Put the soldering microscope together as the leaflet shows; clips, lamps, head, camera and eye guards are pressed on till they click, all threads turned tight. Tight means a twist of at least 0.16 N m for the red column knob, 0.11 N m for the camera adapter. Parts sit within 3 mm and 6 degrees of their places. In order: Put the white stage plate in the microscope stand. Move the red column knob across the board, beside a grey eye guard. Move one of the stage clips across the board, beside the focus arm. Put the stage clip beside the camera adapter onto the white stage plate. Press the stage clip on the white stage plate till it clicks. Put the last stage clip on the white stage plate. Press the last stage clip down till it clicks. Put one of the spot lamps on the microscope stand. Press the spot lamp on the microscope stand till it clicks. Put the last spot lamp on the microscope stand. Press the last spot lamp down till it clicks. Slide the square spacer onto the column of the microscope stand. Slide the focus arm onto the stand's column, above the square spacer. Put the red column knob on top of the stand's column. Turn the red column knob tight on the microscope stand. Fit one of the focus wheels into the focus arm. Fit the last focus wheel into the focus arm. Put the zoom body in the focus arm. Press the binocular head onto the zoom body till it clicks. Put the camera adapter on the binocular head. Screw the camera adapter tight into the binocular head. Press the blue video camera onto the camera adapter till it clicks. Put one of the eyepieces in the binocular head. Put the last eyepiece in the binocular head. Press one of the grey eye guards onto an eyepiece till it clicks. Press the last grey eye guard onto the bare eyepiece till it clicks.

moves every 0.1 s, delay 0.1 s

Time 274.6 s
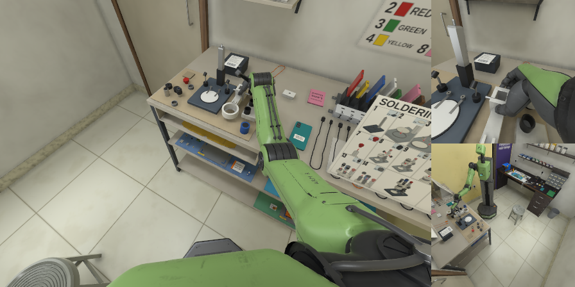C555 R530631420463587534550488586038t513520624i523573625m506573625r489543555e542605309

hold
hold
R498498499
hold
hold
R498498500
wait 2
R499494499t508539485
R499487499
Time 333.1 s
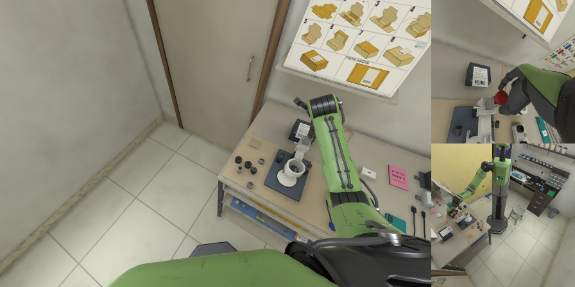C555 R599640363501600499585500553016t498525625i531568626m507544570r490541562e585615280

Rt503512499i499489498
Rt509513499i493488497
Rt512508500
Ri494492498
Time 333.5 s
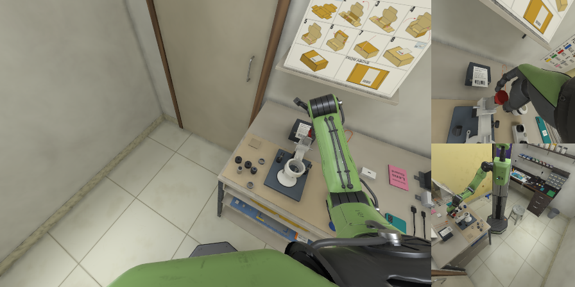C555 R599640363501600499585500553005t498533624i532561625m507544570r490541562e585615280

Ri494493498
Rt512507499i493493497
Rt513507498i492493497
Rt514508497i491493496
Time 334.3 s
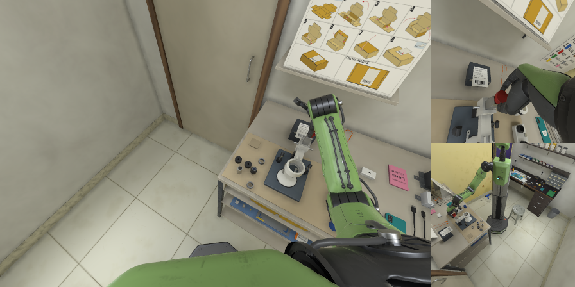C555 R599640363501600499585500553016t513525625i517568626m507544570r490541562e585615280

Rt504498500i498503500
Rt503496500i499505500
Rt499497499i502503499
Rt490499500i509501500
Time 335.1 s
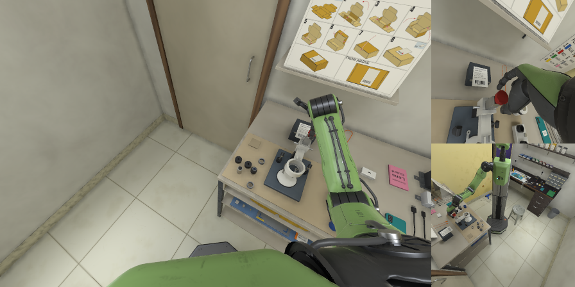C555 R599640363501600499585500553013t496528625i533566626m507544570r490541562e585615280

Rt507513499i494488498
Rt510513499i492487497
Rt511508500i494492498
Rt511507499i494492497
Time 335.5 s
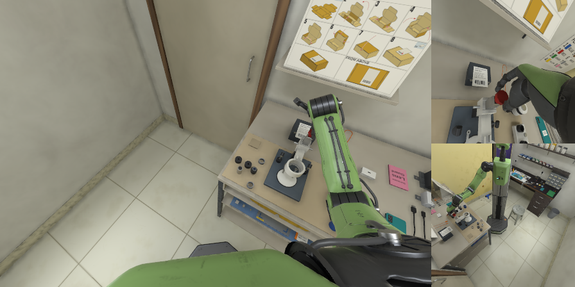C555 R599640363501600499585500553005t498533624i531561626m507544570r490541562e585616280

Rt512506499i493493497
Rt513507498i492493497
Rt514508498i492493497
Rt514510497i492492497
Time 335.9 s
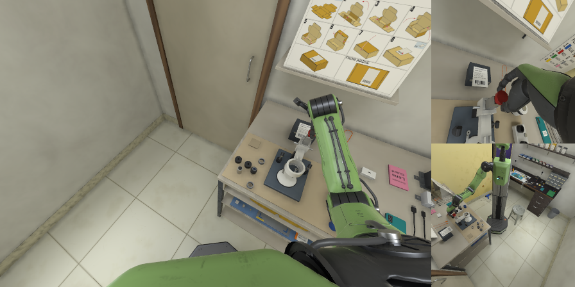C555 R599640363501600499585500553013t504527625i525565626m507544570r490541562e584615279

Rt514511497i493491497
Rt513512497i494489497
Rt510513496
Rt505499499i497502499
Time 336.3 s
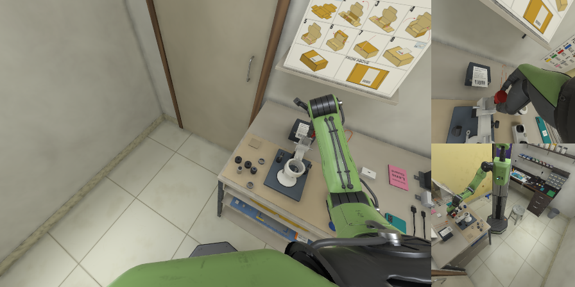C555 R599640363501600499585500553017t515525625i516568626m507544570r490541562e584616280

Rt502496499i498505499
Rt500496500i499505500
Rt494498500i506503500
Rt486503500i514498500
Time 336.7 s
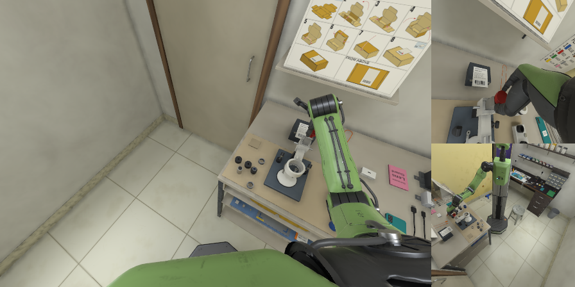C555 R599640363501600499585499553023t515521624i515573625m507544570r490541562e585615280

Rt481508500i518493500
Rt485510500i514491500
Rt494510500i505490500
Rt504512499i497489498
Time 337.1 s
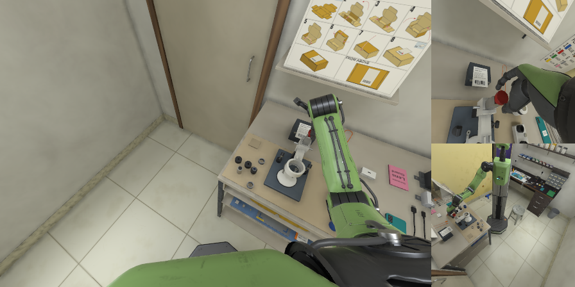C555 R599640363501600499585500553010t496530624i534564626m507544570r490541562e585615280

Rt510513499i493487497
Rt511508500i494491498
R500500500i494493498
Rt511506499i493493497
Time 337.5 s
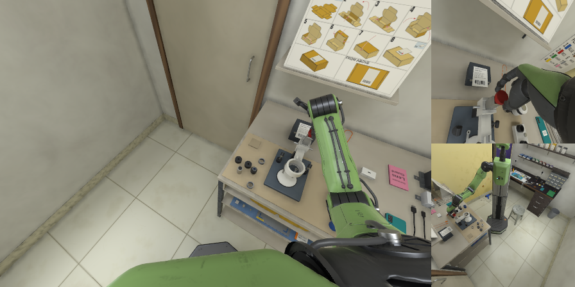C555 R599640363501600499585500553005t499533624i531561626m507544570r490541562e585615280

Rt512506499i492493497
Rt513507498i492493497
Rt514508497i492492496
Rt514510497i492491497
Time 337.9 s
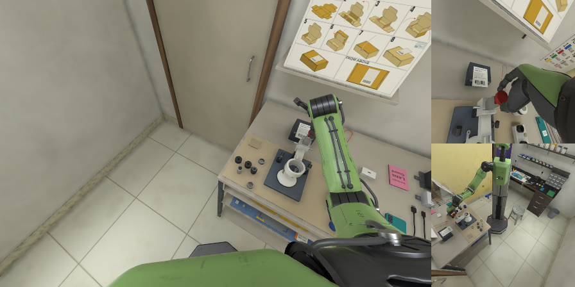C555 R599640363501600499585500553012t504528625i525565626m507544570r490541562e585615280

Rt513511497i493490497
Rt511513496i495489497
Rt505500500i496501500
Rt503497500i498504500
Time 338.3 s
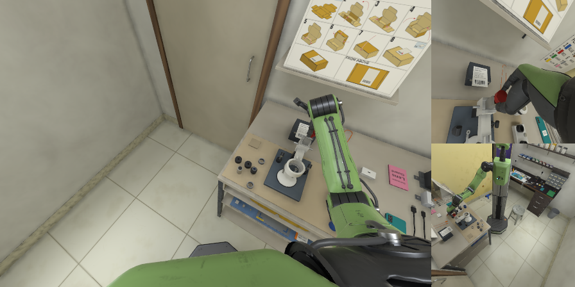C555 R599640363501600499585500553016t515525624i515568626m507544570r490541562e585616280

Rt502496500i499505500
Rt497497500i503503500
Rt489500500i511500500
Rt482505500i517495500
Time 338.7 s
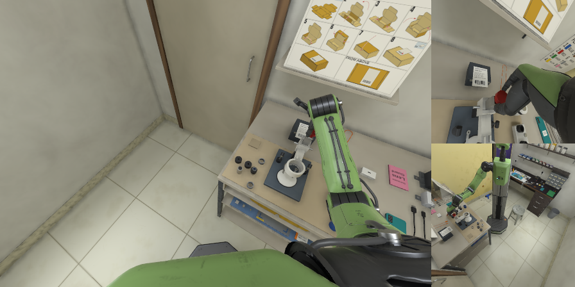C555 R599640363501600499585500553022t513521625i518573626m507544570r490541562e585615279

Rt482509499i517491499
Rt490510499i509491499
Rt500511500i500489499
Rt508512500i493488498
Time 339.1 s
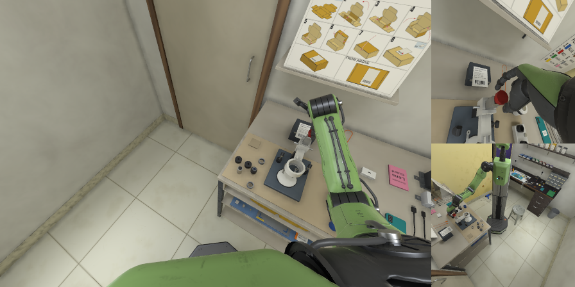C555 R599640363501600499585500553009t496530624i534564625m507544570r490541562e585615280

Rt510512499i493488497
Rt510507500i494492498
Rt511506499i494493497
Rt513506499i493493497
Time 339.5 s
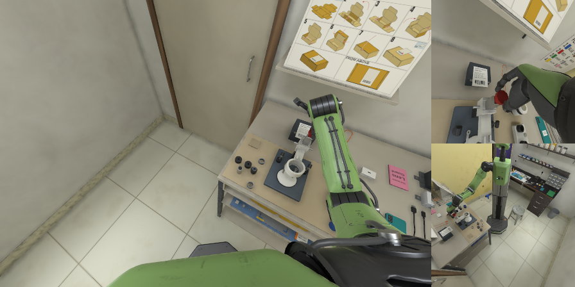C555 R599640363501600499585500553006t499532624i530562626m507544570r490541562e585616280

Rt514507498i492493497
Rt514508498i491493497
Rt514509497i491492497
Rt513511497i492490497
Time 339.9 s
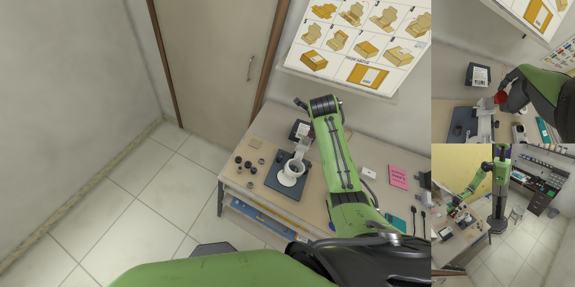C555 R599640363501600499585500553014t507526625i522567626m507544570r490541562e585616280

Rt512512497
Ri497488497
Rt504499500i497503500
Rt502496499i498505500
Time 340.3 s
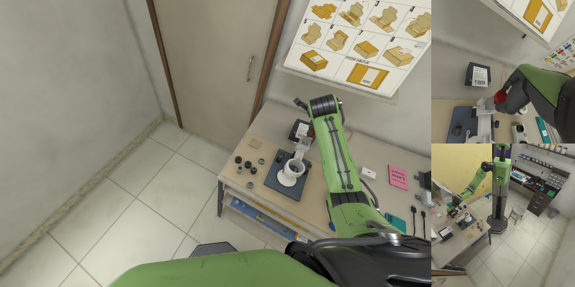C555 R599640363501600499585500553017t516525625i515569626m507544570r490541562e585616280

Rt500496499i501505499
Rt492498500i508502500
Rt484503500i515497500
Rt481508500i518492500
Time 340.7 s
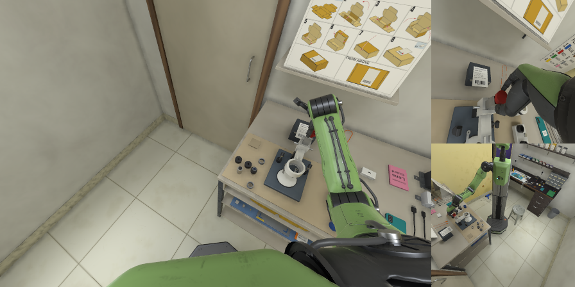C555 R599640363501600499585500553022t509521625i522572626m507544570r490541562e585615279

Rt487510500i513491500
Rt497511500i504490499
Rt506512499i495489498
Rt510513499i492487497
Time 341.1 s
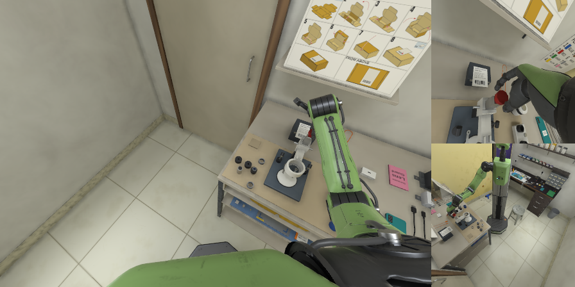C555 R599640363501600499585500553007t497531625i534562625m507544570r490541562e585615280

Rt511508500i494492498
Rt511507500i494492498
Rt512506499i493493497
Rt512507498i492493497
